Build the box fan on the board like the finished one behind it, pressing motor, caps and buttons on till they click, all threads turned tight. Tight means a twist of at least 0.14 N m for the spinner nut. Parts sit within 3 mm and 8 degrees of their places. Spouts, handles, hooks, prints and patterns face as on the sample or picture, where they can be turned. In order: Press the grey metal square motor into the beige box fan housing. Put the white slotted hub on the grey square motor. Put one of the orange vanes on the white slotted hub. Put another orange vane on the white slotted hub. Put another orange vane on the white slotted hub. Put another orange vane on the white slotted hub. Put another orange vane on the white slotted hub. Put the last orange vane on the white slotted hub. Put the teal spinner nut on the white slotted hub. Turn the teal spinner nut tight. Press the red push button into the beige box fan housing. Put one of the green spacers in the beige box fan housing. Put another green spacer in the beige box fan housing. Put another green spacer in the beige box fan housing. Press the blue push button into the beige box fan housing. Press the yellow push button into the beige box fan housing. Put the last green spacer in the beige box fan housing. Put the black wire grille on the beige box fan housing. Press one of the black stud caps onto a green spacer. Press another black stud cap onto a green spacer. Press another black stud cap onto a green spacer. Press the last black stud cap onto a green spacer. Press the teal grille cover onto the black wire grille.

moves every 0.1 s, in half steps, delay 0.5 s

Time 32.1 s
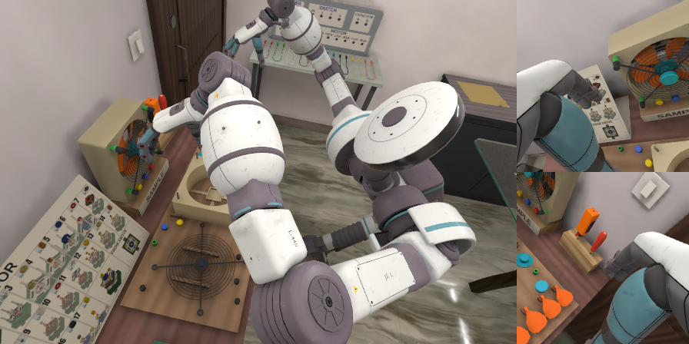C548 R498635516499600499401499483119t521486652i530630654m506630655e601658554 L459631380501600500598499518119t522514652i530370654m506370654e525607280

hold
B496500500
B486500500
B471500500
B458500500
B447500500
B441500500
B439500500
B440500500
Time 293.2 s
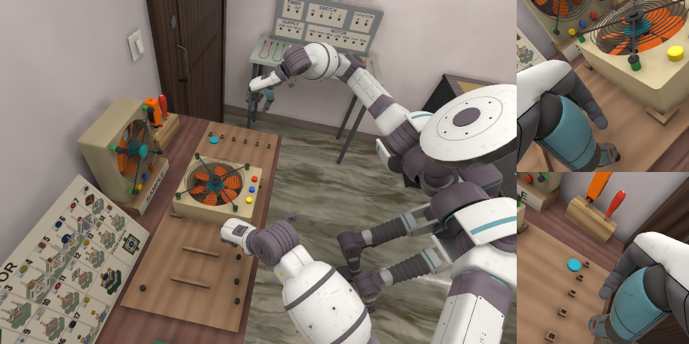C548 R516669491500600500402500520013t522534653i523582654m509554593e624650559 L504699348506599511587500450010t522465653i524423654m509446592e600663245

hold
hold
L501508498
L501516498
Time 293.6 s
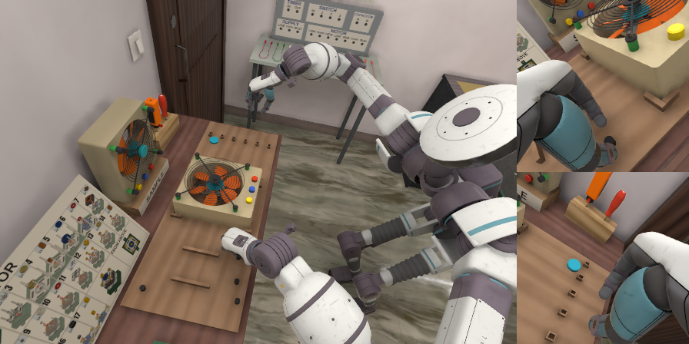C548 R516669491500600500402500520013t522534653i523582654m509554593e624650559 L505706346507599512587500450014t522467653i523418655m509446593e602667244

L501520498
L500518500
L500512500
hold
hold
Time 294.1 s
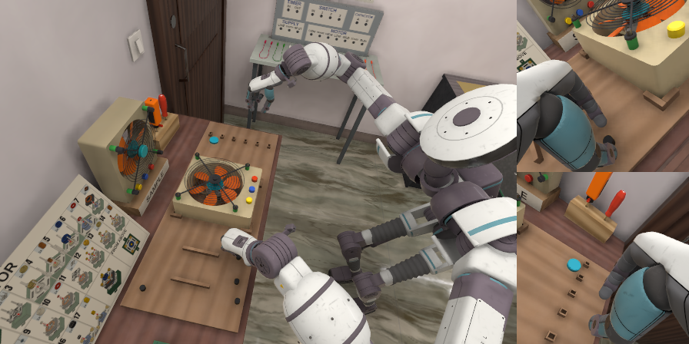C548 R516669491500600500402500520013t522534653i523582654m509554593e624650559 L505707346507599512587501450014t522467653i523418655m509446593e602667244

L500500500t500498500i500501500
Lt500494500i500505500
hold
Lt500495500i501505500
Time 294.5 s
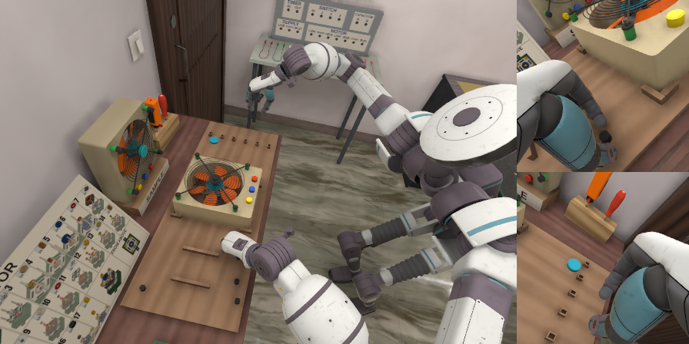C548 R516669491500600500402500520013t522534653i523582654m509554593e624650559 L505711346507599512587500450015t522467653i523418655m509446593e603668243

Lt500496500i501505500
Lt500496500i501505500
Lt499496500i500505500
Lt500499499i500502499
Lt501495498i501505498m500500498
Lt501491497i501508497m500501496
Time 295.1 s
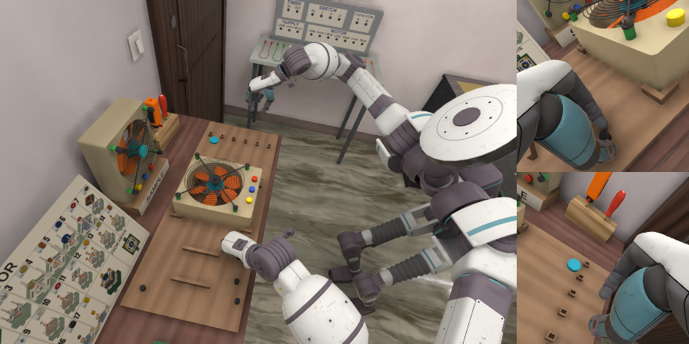C548 R516669491500600500402500520013t522534653i523582654m509554593e624650559 L505711346507599512587500450006t522461653i523423655m509446593e603669243

Lt501490497i501509497
Lm500500496
Lm500500496
Li501509497m500500496
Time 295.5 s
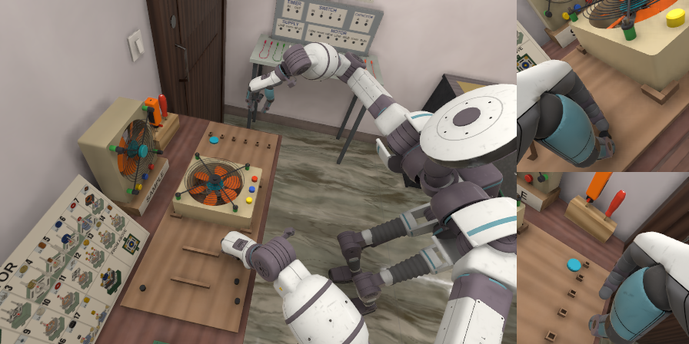C548 R516669491500600500402500520013t522534653i523582654m509554593e624650559 L505711346507599512587501450003t521459654i524426655m509446593e603668243

Lt501490497m500500496
L500496500i502510497m500500496
L500478500m500500496
L497454505m500500496
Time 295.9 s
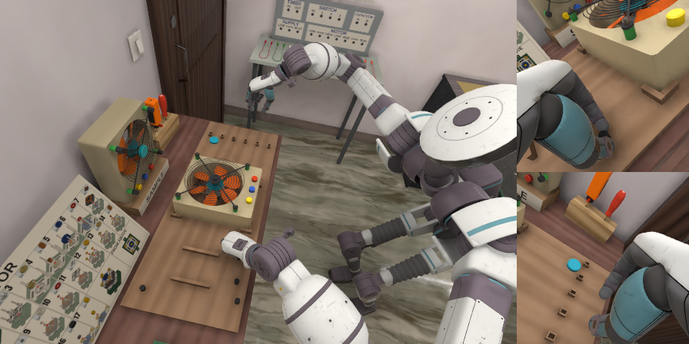C548 R516669491500600500402500520013t522534653i523582654m509554593e624650559 L505711346507599512587500450001t521458653i524427654m509446588e603669243

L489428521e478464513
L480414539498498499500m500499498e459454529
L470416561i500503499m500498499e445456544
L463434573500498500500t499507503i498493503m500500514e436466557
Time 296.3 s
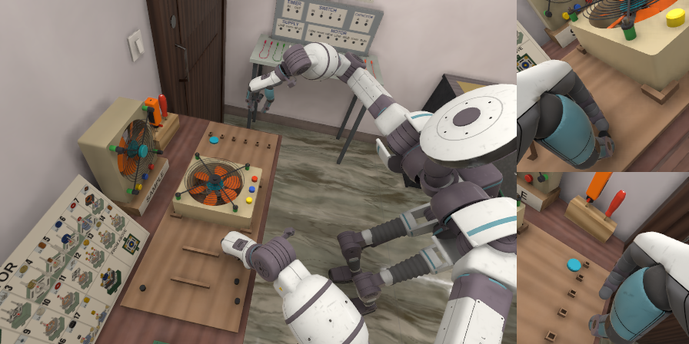C548 R516669491500600500402500520013t522534653i523582654m509554593e624650559 L505711346507599512587500450000t521457652i524427654m509446583e603668243

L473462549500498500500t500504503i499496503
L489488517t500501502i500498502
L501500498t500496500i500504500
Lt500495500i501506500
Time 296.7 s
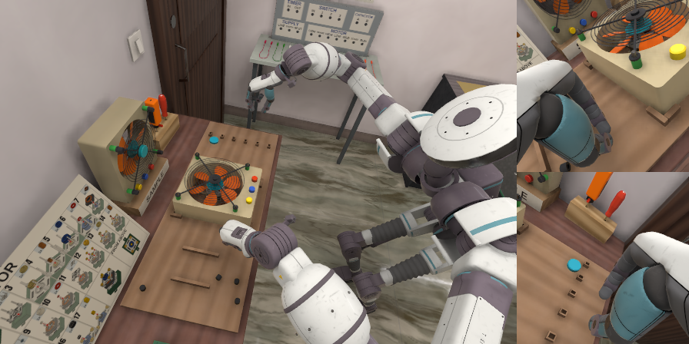C548 R516669490500600500402500520013t522534653i523582654m509554593e624650559 L502697350506599512587501451000t522451651i526434652m509446579e598662247

Lt500496500
Lt500499500i500502499
Lt500499499i500500499
Lt500508502i499492502
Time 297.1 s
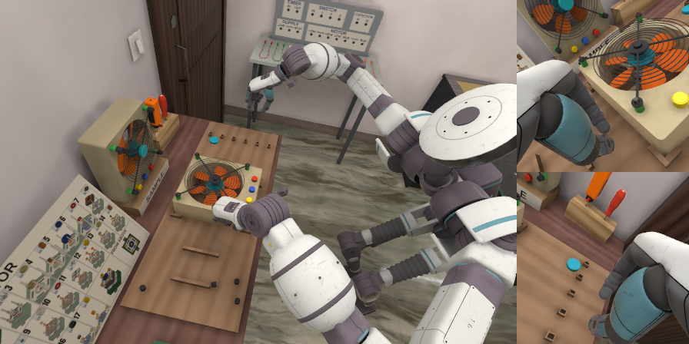C548 R516670491500600500402500520013t522534653i523582654m509554593e624650559 L497687361507599512587500452000t521455653i524430655m509446593e589657255

Lt500522504i497463504
Lt498539503i496446501
Lt502543499i498447495
Lt501539495
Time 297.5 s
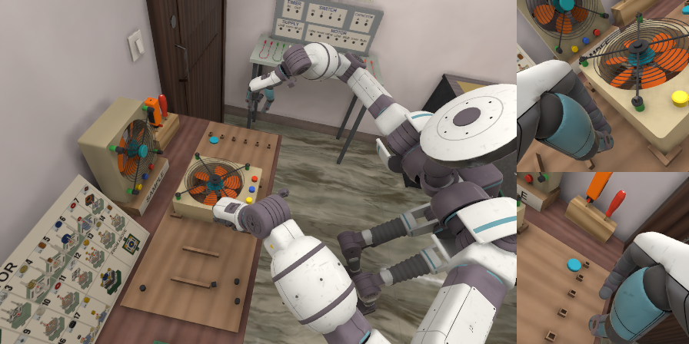C548 R516669491500600500402500520013t522534653i523582654m509554593e624650559 L497688361507599512588500452000t521451654i525434655m509446593e589657254

Lt501525495i500485496
hold
Lt500505498
hold
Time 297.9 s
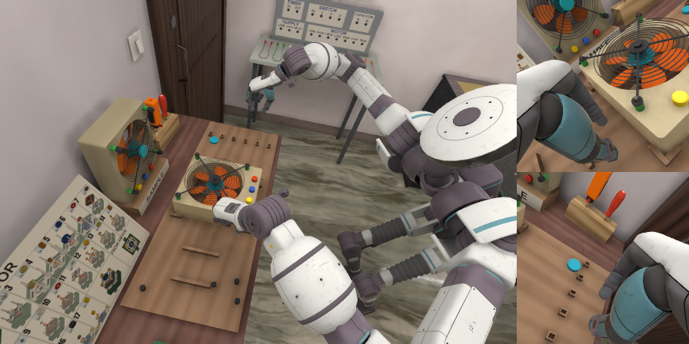C548 R516669491500600500402500520013t522534653i523582654m509554593e624650559 L497688360507599512588500452028t521473657i522403659m509446593e589657254

L499500497500496500500t500499501i500502501
L496502489496484503500t500495501i500505501
L496506480491472504500t500491502i500508502
L497508479489466504500t500489501i500509501
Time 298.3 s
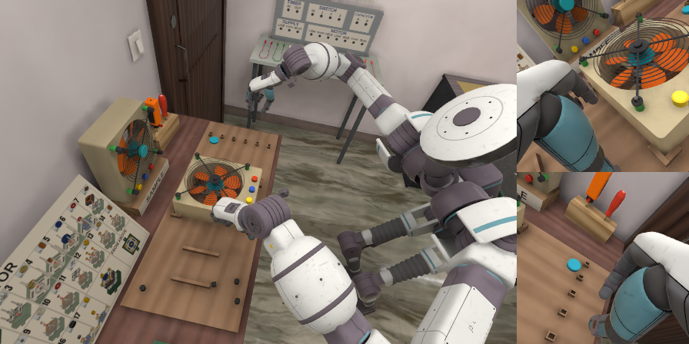C548 R516669491500600500402500520013t522534653i523582654m509554593e624650559 L497688360507599512588500452083t522512653i522370653m509446593e589657254

L496508480489464504500t500489500i500507499
L494508481489464504500i500504498e496478504
L494508481489464504500
L496508482487464503500t499499498i499504499
